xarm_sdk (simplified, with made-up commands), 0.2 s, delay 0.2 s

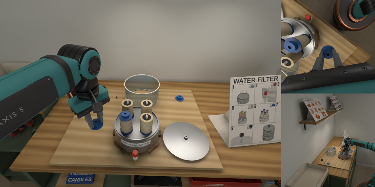R 439 -256 183, 0 0 -100, -54 84 0, 27. Camera 65 -326 573, 77 -19 -61, -23 -97 1
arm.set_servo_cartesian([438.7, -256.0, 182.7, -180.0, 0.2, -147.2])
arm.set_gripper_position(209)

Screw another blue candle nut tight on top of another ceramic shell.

arm.set_servo_cartesian([432.9, -356.7, 225.7, -180.1, 0.1, -99.7])
arm.set_gripper_position(148)
